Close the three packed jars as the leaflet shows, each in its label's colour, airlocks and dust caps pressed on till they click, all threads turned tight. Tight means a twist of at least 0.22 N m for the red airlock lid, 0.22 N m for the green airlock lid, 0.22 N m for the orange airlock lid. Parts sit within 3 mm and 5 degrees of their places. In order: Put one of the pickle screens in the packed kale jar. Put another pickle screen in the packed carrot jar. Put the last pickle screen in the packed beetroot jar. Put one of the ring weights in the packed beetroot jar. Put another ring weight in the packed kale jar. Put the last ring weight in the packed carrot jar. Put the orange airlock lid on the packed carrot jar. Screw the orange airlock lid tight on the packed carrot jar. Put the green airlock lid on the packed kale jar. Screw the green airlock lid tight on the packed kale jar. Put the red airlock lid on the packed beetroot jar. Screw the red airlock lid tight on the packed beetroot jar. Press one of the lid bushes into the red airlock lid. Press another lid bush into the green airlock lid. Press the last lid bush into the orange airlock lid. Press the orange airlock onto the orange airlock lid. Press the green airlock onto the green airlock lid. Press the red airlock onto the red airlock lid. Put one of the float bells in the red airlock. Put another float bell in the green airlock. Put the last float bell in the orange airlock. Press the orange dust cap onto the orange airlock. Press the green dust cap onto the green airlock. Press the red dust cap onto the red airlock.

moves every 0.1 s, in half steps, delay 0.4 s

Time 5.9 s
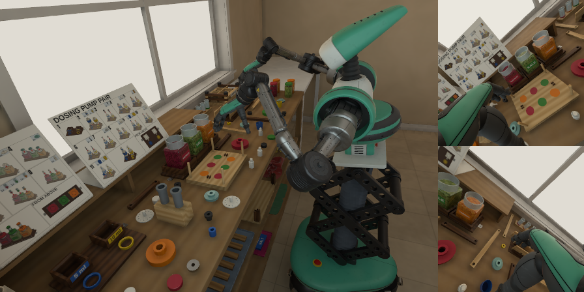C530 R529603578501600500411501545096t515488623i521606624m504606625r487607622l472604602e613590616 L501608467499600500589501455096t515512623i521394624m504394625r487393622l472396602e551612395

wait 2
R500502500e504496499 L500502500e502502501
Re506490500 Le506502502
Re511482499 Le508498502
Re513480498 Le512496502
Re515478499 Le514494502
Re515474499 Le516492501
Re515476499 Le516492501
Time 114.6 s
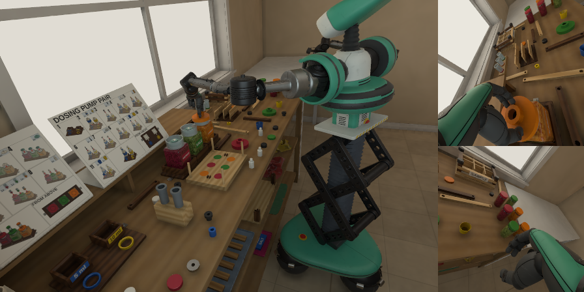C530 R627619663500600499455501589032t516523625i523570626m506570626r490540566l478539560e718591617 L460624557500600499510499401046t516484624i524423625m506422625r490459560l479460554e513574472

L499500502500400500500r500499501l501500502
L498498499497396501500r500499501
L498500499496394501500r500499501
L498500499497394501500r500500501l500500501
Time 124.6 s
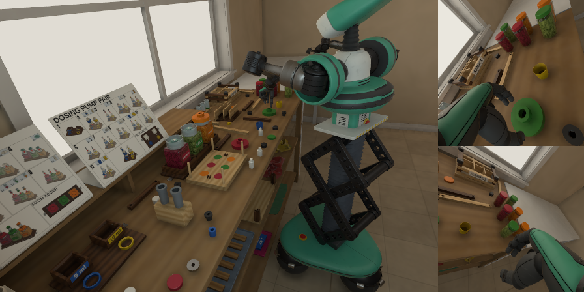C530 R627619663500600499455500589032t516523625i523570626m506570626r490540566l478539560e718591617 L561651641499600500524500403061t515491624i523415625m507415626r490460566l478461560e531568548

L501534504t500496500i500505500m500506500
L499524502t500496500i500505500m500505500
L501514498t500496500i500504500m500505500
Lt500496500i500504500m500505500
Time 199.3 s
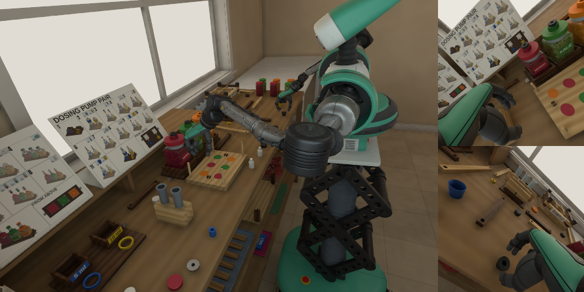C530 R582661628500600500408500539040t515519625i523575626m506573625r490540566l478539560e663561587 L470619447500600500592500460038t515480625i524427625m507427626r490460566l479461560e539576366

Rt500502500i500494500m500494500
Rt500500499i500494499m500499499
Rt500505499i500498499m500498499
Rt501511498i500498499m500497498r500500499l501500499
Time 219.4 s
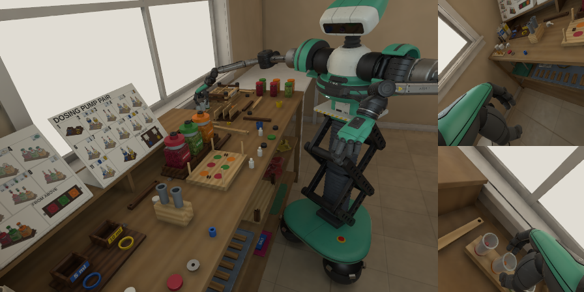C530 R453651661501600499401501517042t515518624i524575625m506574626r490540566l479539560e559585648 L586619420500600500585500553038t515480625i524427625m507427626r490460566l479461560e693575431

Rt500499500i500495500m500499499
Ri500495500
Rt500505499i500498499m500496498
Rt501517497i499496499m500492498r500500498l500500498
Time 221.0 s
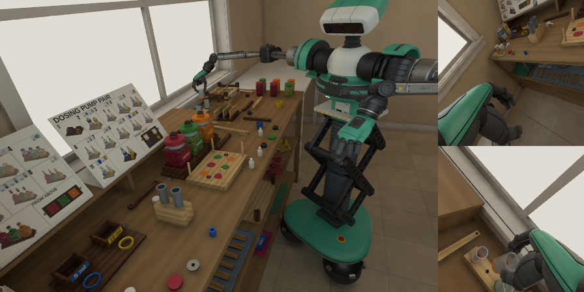C530 R453625658500600500400500509028t515523624i524566625m506566625r490540559l479540553e562578650 L586619420500600500585500553038t515480625i524427625m507427626r490460566l479461560e693575431

R508476389500480500500r500501499
R509484387500480500500t502525492r500502499
R507486387498480499500
R507488387499480497500
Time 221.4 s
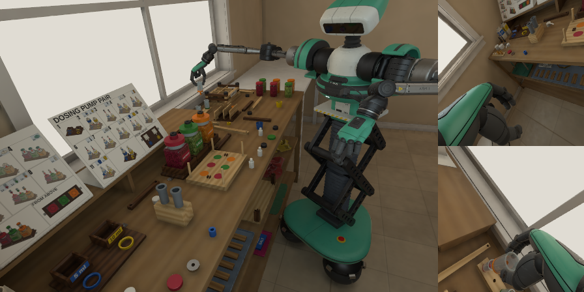C530 R455610641500600500400500497028t515523624i524566625m505566625r490541557l478541552e562576651 L586619420500600500585500553038t515480625i524427625m507427626r490460566l479461560e693575431

R507486387500480500500
R508486385500482500500t501522494i499489497m500487495e464530461
R509486387500484500500t500517496i499492498m500489496e464526457
R509486387498484499500e460524449
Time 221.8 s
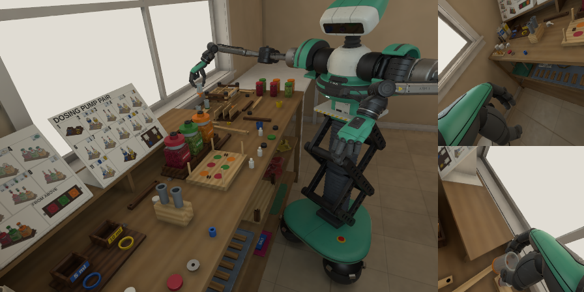C530 R457607617500600500402500482028t516524624i524566625m505566626r490543556l478542551e559580648 L586619420500600500585500553038t515480625i524427625m507427626r490460566l479461560e693575431

R509486387498484499500e461520445
R507488387500488500500e461516439
R507486389500490500500
R509488396
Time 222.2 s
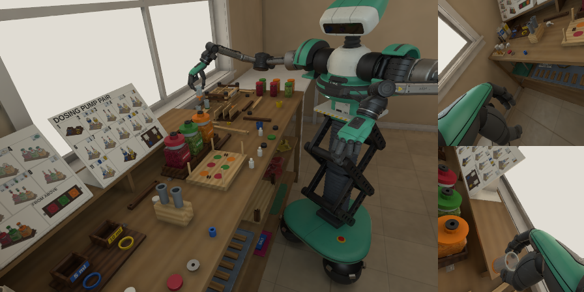C530 R459604593500600500405500470028t515523624i524566625m505566626r490543556l478542551e551587640 L586619420500600500585500553038t515480625i524427625m507427626r490460566l479461560e692575431

R507490408
R505490426
R505492445
R504496470
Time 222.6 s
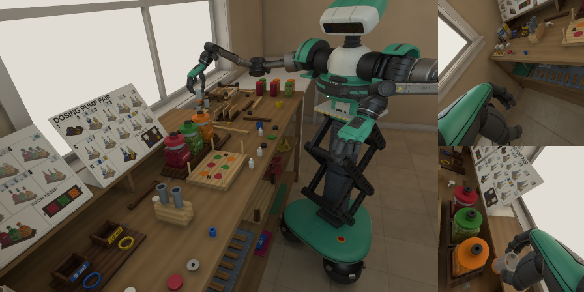C530 R460601570500600500408500462028t515523624i524566625m505566626r490543556l478542551e543590628 L586619420500600500585500553038t515480625i524427625m507427626r490460566l479461560e693575431

hold
R500500500500498500500
hold
hold
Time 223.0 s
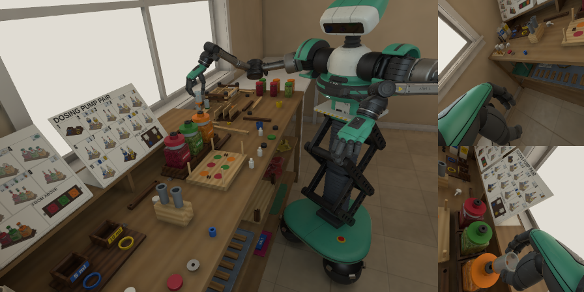C530 R462599555500600500408500462028t515523624i524566625m505566626r490543556l478542551e539591617 L586619420500600500585500553038t515480625i524427625m507427626r490460566l479461560e693575431

R499514502504500501500
R499526502506500500500
R499528502
R497522501
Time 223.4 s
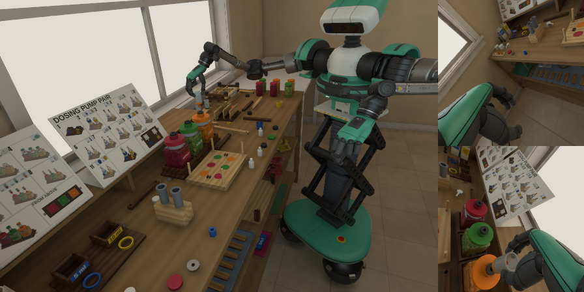C530 R462599555500600500408500461028t515523624i524566625m505566626r490543556l478542551e538591616 L586619420500600500585500553038t515480625i524427625m507427626r490460566l479461560e693575431

R499520502
R500516500
R500514500
R500516500
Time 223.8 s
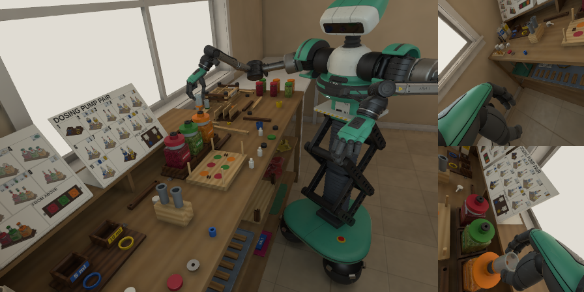C530 R461604555500600503408501461028t515523624i524566625m505566626r490543556l478542551e539592616 L586619420500600500585500553038t515480625i524427625m507427626r490460566l479461560e693575431

R500516500
R500514500
R502510501
hold
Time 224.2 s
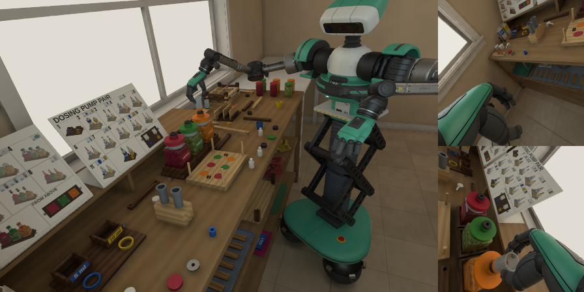C530 R461607555500600503408501461028t515523624i524566625m505566626r490543556l478542551e539594617 L586619420500600500585500553038t515480625i524427625m507427626r490460566l479461560e693575431

R500500500
hold
hold
R500504500
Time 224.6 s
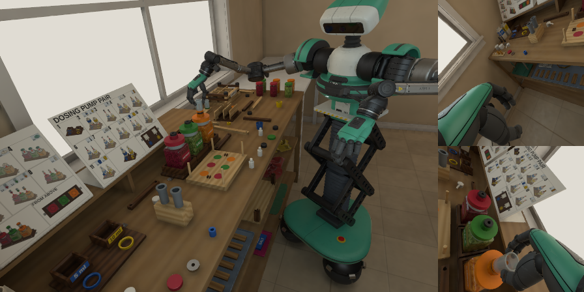C530 R461610555500600503408501461028t515523624i524566625m505566626r490543556l478542551e540595618 L586619420500600500585500553038t515480625i524427625m507427626r490460566l479461560e693575431

R500508500
R500512500t501519495m500488495
R500518500t501521494i499491498m500487494
R500520500t501524493i498490497m500486494
R499524502t502525493i498490497m500486494
R499524502
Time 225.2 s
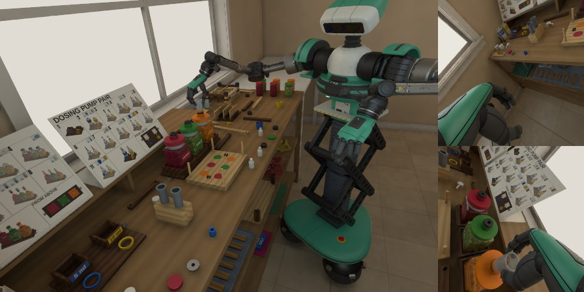C530 R461610555500600502408501461028t515523624i524566625m505566625r490543556l478542551e540595618 L586619420500600500585500553038t515480625i524427625m507427626r490460566l479461560e693575431

R497526501
hold
R500524500503500497500
R500518500t503526492i499489497m500488496
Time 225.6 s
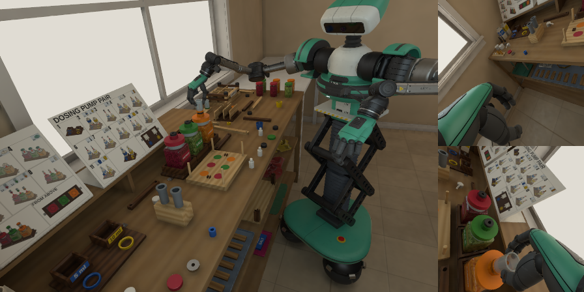C530 R461611555499600502408500461028t514523624i523565625m505566624r490543556l478542551e540595619 L587619420500600500585500553038t515480625i524427625m507427626r490460566l479461560e693575431

R500510500
R500504500
R500498500
R500494500
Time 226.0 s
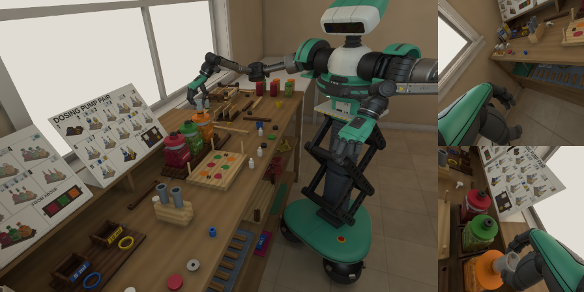C530 R461611555499600502408500461027t514523624i523565625m505566624r490543556l478542551e540595619 L587619420500600500585500553038t515480625i524427625m507427626r490460566l479461560e693575431

R500492500
Rt502518496i499492498m500490497
Rt502520495i499491498m500489496
Rt502523493i498490497m500488495
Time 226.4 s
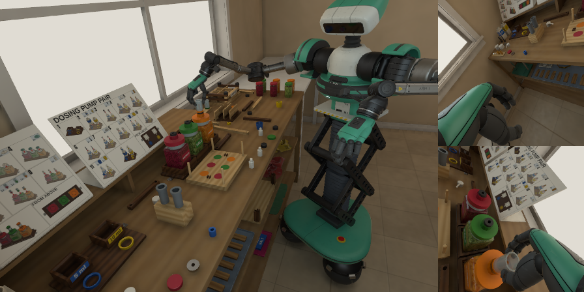C530 R461611555500600503408501461028t515523624i524566625m505566625r490543556l478542551e540595618 L586619420500600500585500553038t515480625i524427625m507427626r490460566l479461560e693575431

Rt502526492i498489496m500487494
hold
Rm500487495
Rt501520495i499492498m500490496
Rt500507499i500497500m500497499
R500496500t500499500i500501500m500501500
R500498500t500499500i500501500m500501500
Rt500499500i500502500m500502500
Rt500499500i500503500m500502500
Rt500496500i500506500m500507500r500499501l500499501
Rt500494499i500508500m500509500r500499502l500500503
